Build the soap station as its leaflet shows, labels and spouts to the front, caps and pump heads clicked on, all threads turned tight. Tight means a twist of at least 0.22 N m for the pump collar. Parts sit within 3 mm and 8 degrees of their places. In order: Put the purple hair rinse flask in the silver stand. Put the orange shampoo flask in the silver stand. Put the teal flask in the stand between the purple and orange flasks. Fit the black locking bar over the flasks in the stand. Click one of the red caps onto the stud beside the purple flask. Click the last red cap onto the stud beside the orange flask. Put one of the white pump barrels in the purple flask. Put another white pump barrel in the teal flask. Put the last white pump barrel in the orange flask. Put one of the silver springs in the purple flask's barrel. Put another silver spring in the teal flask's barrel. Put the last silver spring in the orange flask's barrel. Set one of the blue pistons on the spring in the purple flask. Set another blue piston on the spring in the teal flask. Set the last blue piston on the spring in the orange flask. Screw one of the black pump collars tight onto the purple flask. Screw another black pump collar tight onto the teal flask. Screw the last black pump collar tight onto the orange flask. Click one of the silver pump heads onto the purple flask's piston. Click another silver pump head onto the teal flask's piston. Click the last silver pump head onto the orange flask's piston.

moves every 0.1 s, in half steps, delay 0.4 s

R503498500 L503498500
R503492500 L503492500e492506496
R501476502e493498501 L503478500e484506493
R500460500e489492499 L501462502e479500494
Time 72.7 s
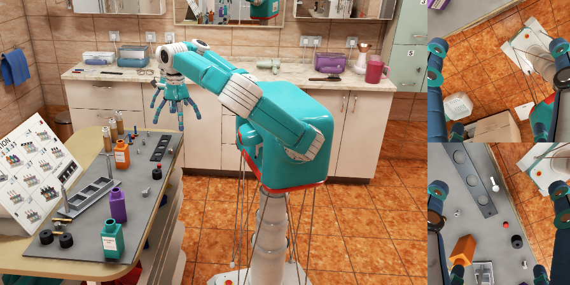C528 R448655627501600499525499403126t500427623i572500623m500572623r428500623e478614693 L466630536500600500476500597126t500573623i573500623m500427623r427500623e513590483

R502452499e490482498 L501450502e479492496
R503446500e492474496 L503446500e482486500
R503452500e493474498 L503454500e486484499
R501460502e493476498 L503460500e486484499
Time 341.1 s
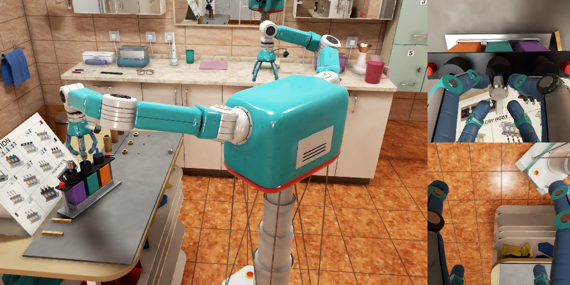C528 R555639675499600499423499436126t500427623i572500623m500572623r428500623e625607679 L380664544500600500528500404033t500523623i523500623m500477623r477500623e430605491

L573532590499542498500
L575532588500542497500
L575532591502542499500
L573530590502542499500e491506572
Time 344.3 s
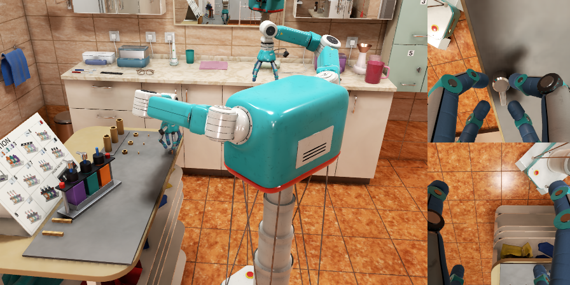C528 R555639675499600499423499436126t500427623i572500623m500572623r428500623e625607679 L447705629500600500411500454034t500524623i524500623m500477623r476500623e437628562

L502504499m500505500
Lt500495500i495500500m500505500r506500500
Lt500495500i495500500m500505500r506500500
Li495500500m500505500r506500500
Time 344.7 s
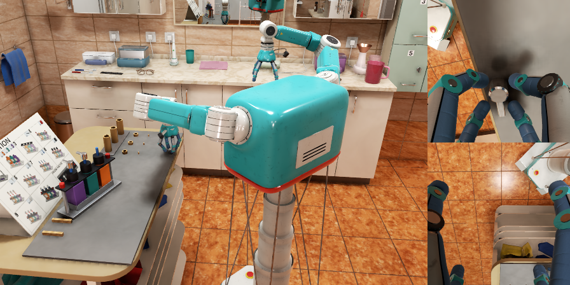C528 R555639675499600499423499436126t500427623i572500623m500572623r428500623e626607679 L446710629500600500411500455033t500523623i523500623m500477623r477500623e437631562

Lt500495500i495500500m500506500r506500500
Lt500497498i495500497m500506497r507500496
Lt500490494i485500491m500516491r516500490
Lt500484490i476500485m500524484r525500483
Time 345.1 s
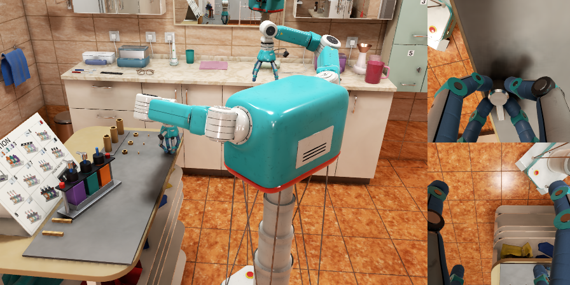C528 R555639675499600499423499436126t500427623i572500623m500572623r428500623e626607679 L446711629500600500411500455021t500517623i518500623m500483623r483500624e437631562

Lt500483490i475500484m500525483r526500483
L500488497i476500485r525500484e500490503
L499472496500498500500m500524484e497478500
L486458483500490500500
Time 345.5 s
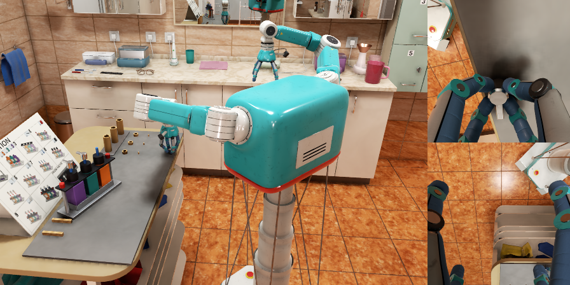C528 R555639675499600499423499436126t500427623i572500623m500572623r428500623e626607679 L446710629500600500411500455017t500515623i516500623m500485624r485500624e437631562

L466450458500476500500
L446446433500464500500
L434442420500458500500
L430440415500454500500
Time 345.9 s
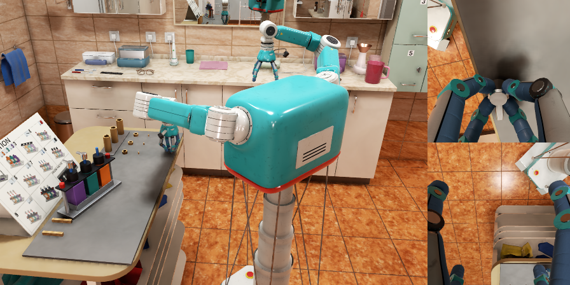C528 R555639675499600499423499436126t500427623i572500623m500572623r428500623e625607679 L446708629500600500411500455015t500515622i515500622m500486623r486500623e437629562

L430440415500452500500
L430440415500454500500
L430440415500454500500
L430440415497454500500
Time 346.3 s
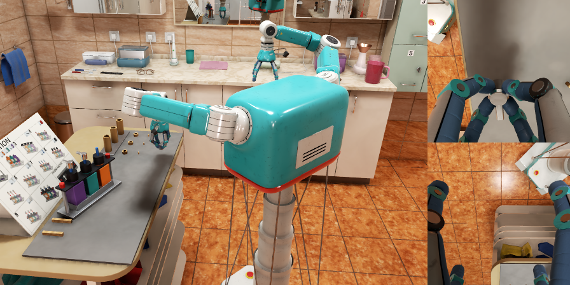C528 R555639675499600499423499436126t500427623i572500623m500572623r428500623e625607679 L436697616500600500424500435015t500515622i515500622m500486623r486500623e429620548

L430440415497454500500
L429440416500452500500
L429440416500452500500
L429438413500454500500
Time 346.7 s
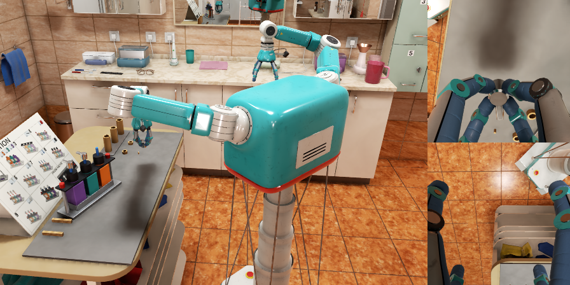C528 R555639675499600499423499436126t500427623i572500623m500572623r428500623e625607679 L420685598500600501452500412015t500515622i515500622m500486623r486500623e424612528

L430438415500454500500
L433444418498456501500
L439448426498460501500e512482464
L456472446500470500500
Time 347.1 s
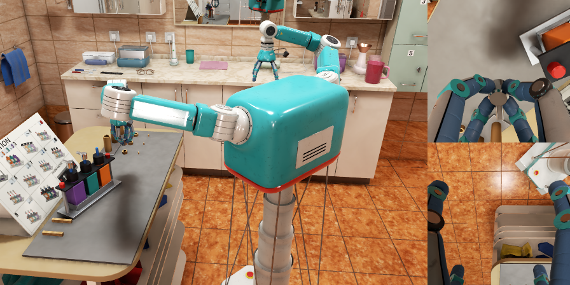C528 R555639675499600499423499436126t500427623i572500623m500572623r428500623e625607679 L405672579500600500486500401015t500515622i515500622m500486623r486500623e425607511

L476504471500484500500
L494520489
L500510497498498501500
L502500499
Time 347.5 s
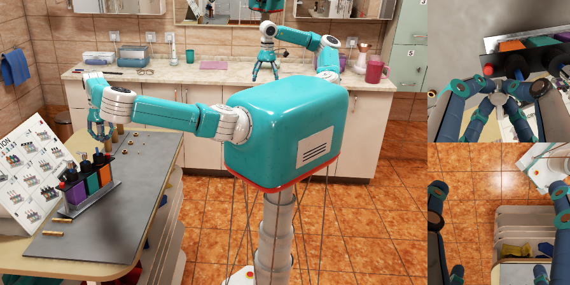C528 R555639675499600499423499436126t500427623i572500623m500572623r428500623e625607679 L391660562500600500518500402015t500515622i515500622m500486623r486500623e428603500

hold
hold
hold
hold
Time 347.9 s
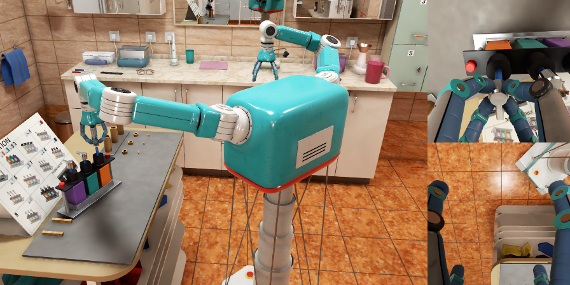C528 R555639675499600499423499436126t500427623i572500623m500572623r428500623e626607679 L387662558500600500526500403015t500515622i515500622m500486623r486500623e428604499

L501498502
hold
hold
hold
L502502496500504500500
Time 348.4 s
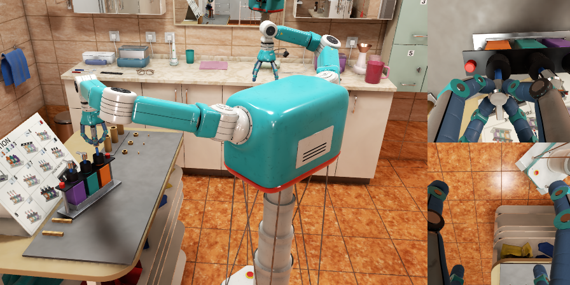C528 R555639675499600499423499436126t500427623i572500623m500572623r428500623e626607679 L388662558500600499526499404015t500515622i515500622m500486623r486500623e428604499

L502506496500506500500i476501485r524501484
L500506497500504500500i476501485r524501484
L500506500i476501485r524501484
L502512499i476501485r524501484
L502516499i476501486m500524485r524501485
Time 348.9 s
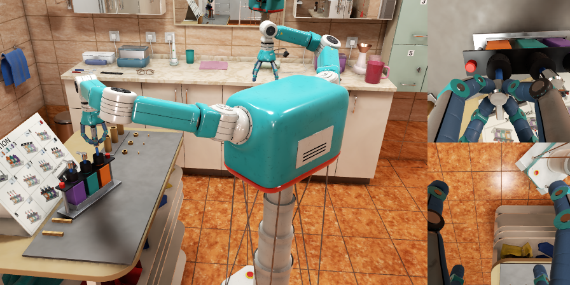C528 R555639675499600499423499436126t500427623i572500623m500572623r428500623e626607679 L388663558500600499525499403015t500515622i515500622m500486623r486500623e428604499

L500510497i476501486r524501485
L500506497i476501485r524501485
Li476502485r524502485
Li476502485r524502485
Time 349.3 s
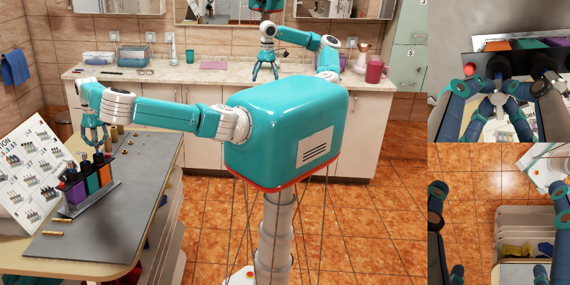C528 R555639675499600499423499436126t500427623i572500623m500572623r428500623e626607679 L387665558500600499523499403015t500515622i515500622m500486623r486500623e428604499

L500504497t500481488i473502482m500527481r528502481
L500510497t500478486i470501479m500530478r531501478
L500516497i469501478m500531477r531501477
L502520499t500478486i469501478r531501477
